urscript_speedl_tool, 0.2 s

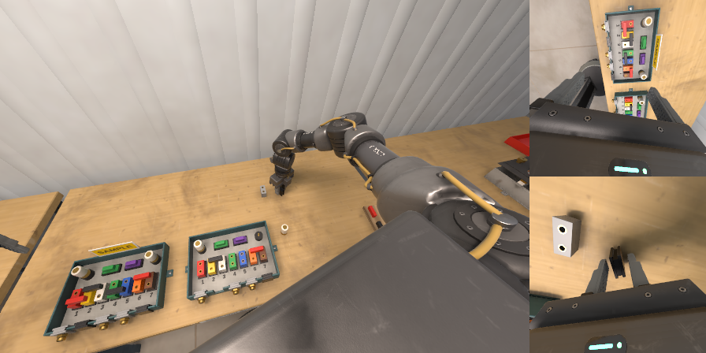R 77 725 550, 0 100 0, 75 0 66, 35. L -506 383 79, 0 100 0, 7 0 100, 110. Base. Head -28 49. Camera 756, 0 75 66, 100 0 0

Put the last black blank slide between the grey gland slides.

speedl(in_tool([0.000, 0.001, 0.004, 0.00, 0.00, 0.00]), a=5) # right
rq_move(175) # right
speedl(in_tool([0.000, 0.000, 0.000, 0.00, 0.00, 0.00]), a=5) # left
rq_move(0) # left
set_base([0.000, 0.000, 0.00])
set_head([0.00, 0.00])
